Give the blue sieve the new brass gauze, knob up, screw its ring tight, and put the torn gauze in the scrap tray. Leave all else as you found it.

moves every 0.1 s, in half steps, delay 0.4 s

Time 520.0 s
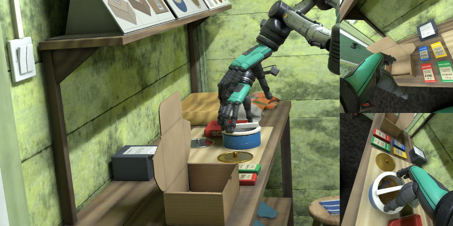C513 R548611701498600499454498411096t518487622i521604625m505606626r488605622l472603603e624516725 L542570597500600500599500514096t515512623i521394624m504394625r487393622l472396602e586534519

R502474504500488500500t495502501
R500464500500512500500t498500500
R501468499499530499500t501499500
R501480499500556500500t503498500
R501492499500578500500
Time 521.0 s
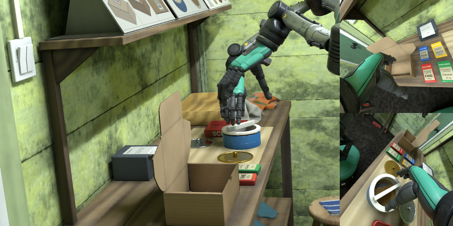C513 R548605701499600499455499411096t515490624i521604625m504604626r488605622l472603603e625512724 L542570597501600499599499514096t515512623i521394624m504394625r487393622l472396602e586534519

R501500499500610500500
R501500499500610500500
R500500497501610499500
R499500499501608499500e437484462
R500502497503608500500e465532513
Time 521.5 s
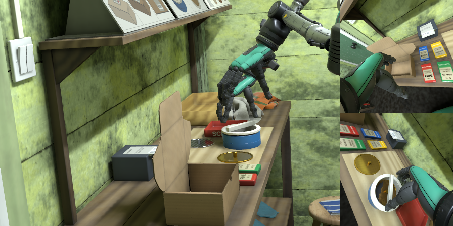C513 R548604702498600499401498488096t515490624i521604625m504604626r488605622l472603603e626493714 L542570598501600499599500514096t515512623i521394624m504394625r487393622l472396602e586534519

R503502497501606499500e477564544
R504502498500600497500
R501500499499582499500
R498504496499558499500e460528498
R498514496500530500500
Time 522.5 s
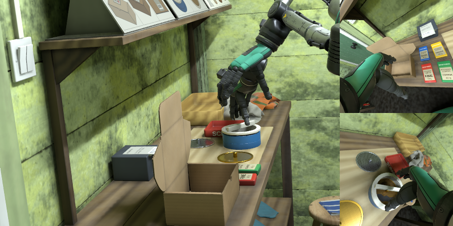C513 R548608701499600502473498596096t515490624i521604625m504604626r488605622l472603603e605501711 L542570597501600499599500514096t515512623i521394624m504394625r487393622l472396602e586534519

R500506497497416500500e543470505
R499506499497396500500
R499504499497386500500e560470507
R500504497497384500500m502500500
R500504497497384500500
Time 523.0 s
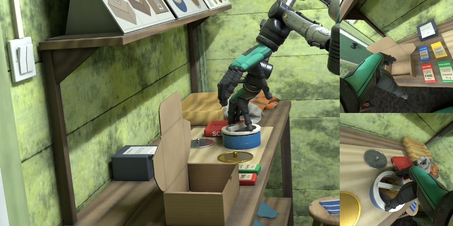C513 R548611701498600503442497582096t515490624i521604625m503605625r488605622l472603603e608499712 L542570597500600500599500514096t515512623i521394624m504394625r487393622l472396602e586534519

R501504499497384500500m502500501
R503504500499384499500t500502501m502500501
R503502503500386500500t497503501m500500501
R500502503499386501500i500499500e515574539
R500502503499384501500t498508502i500496501m499498500
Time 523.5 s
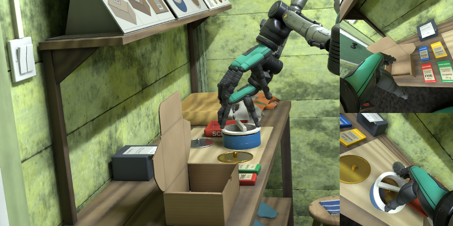C513 R548611701498600500400498495096t518488623i521604625m504604625r488605622l472603603e623498717 L542570597501600500599499514096t515512623i521394624m504394625r487393622l472396602e586534519

R499502501499384501500t498511503i500495502m500497500
R499504501499388501500t498508502i500497501m500498500
R499504501499406501500t497506501i500499500m500499500
R500500503500432500500t497504501m500498500r500495500l500496502
R500488506500464500500t496503501r500491500l500494503
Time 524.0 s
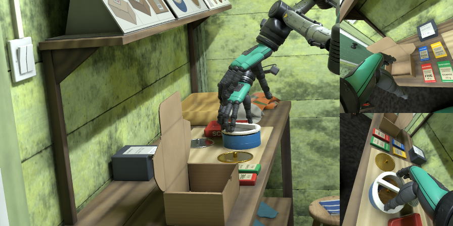C513 R548611701499600499451498413096t518491624i521601626m504603626r487605622l472603603e625515725 L542569597500600500599500514096t515512623i521394624m504394625r487393622l472396602e586534519

R500476503t497501500i500504499m500501500r500496500l500497502
R500468500t498498499i500507498r500505500l500503498
R501472499t499495499i500508498r500507500
R501484499499498499500
hold
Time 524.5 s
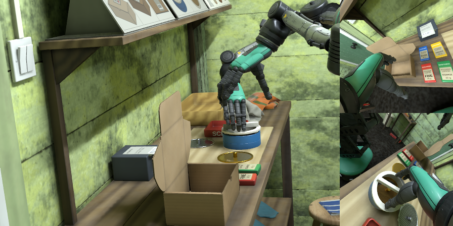C513 R548609702500600499500499400090t516494625i521596627m504601626r488598622l472598605e621530727 L542570598501600499599500514096t515512623i521394624m504394625r487393622l472396602e586534519

hold
hold
R501496499500524500500
R501494499500554500500
R500494500501584501500
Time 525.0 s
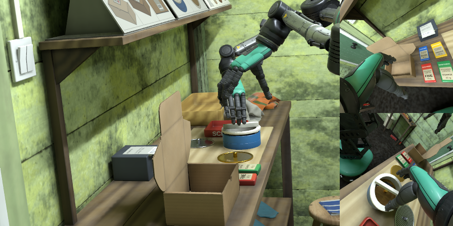C513 R548605701500600498501498400096t515490624i521604625m504604626r488604622l472603603e621528727 L542570598501600499599500514096t515512623i521394624m504394625r487393622l472396602e586534519

R501498501500604500500
R503498503500614500500
R503500503501618499500
R501500501501618499500
R503500500500618500500
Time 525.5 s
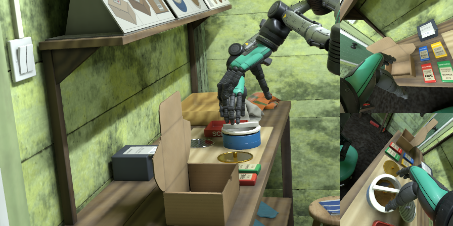C513 R548604701499600498450498413096t515489623i521604625m504604626r488605622l472603603e626511724 L542570597501600499599499514096t515512623i521394624m504394625r487393622l472396602e586534519

R501498499500616500500
R501500501501616499500e422438425
R501500501501614499500
R501502499503612500500e430488455
R500502497503610500500e461534512
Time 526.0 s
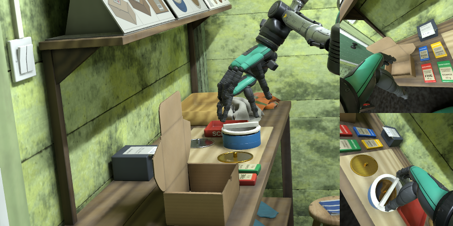C513 R548604701498600499400498499096t515489623i521604625m504604626r488605622l472603603e624491712 L542570598501600499599500514096t515512623i521394624m504394625r487393622l472396602e586534519

R504502498500608497500e476568549
R506500500498590496500
R504502498500568497500
R500512497501538499500
R500524497
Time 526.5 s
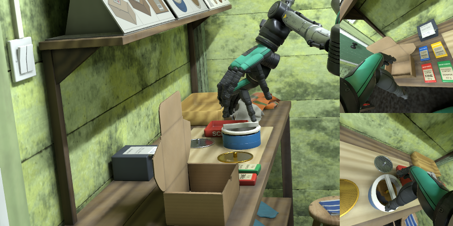C513 R548604701498600502444497583096t515489623i521604625m504604626r488605622l472603603e610492707 L542570597501600500599499514096t515512623i521394624m504394625r487393622l472396602e586534519

R500532500
R501532501500498500500
R501522501500478500500
R500510500499452501500e521488507
R499506499497422500500e541474509
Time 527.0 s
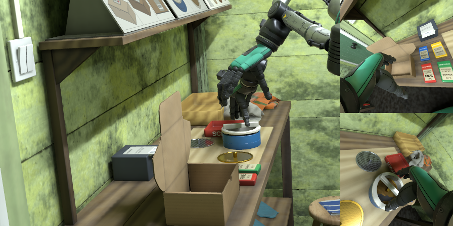C513 R548608701500600502473498596096t515489623i521604625m504604626r488605622l472603603e603499709 L542570597501600499599500514096t515512623i521394624m504394625r487393622l472396602e586534519

R499504499497398500500m501501500e554470510
R499504499497386500500t501501500
R500504497497384500500e564490520
R501504499497384500500
R501504499497384500500t500502501m502501501
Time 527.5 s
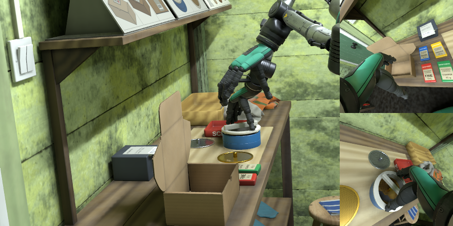C513 R548611702498600502431497572096t514489623i521604625m503603625r488605622l472603603e609496710 L542570597500600500599500514096t515512623i521394624m504394625r487393622l472396602e586534519

R503504500499384499500
R503504500500384500500t499503501
R503504500500384500500m501503501
R501504499499384499500
R500504500499384499500m500502500e477586527
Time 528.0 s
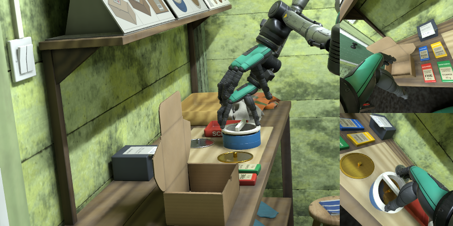C513 R548610701497600500402497479096t516488623i521604625m504603625r488605622l472603603e625499718 L542569597500600500599500514096t515512623i521394624m504394625r487393622l472396602e586534519

R499504499500388500500
R500502503500404500500t497503500
R502502504499426499500t496503500m499499499
R500490506499456499500
R500476503t495503500
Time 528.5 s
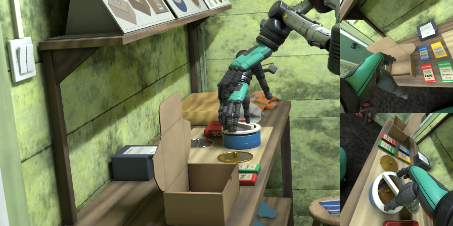C513 R548610701499600499466498406096t518489623i521604625m505605626r488605622l472603603e623519726 L542570597500600500599500514096t515512623i521394624m504394625r487393622l472396602e586534519

R500468500t497501500
R501470499t500499500
R501482499t502498500
Rt502498500
hold
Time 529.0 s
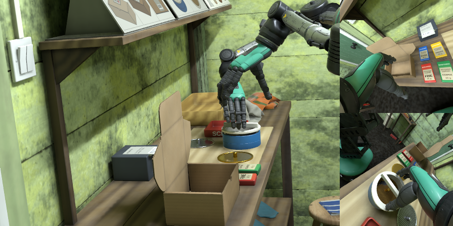C513 R548607702500600498500498400096t513492623i521604625m504604625r488605622l472603603e621529727 L542570598501600499599500514096t515512623i521394624m504394625r487393622l472396602e586534519

hold
R500494500500524500500t500509501i500494500m500494500r500495500l500498502
R500488497500554500500t500515501i500488500m500488500r500490500l500494504
R500488500501586501500t500515500i500487500m500487500r500488500l501493504
R503494500500608500500t500512500i500488500m500487500r500488500l501494503
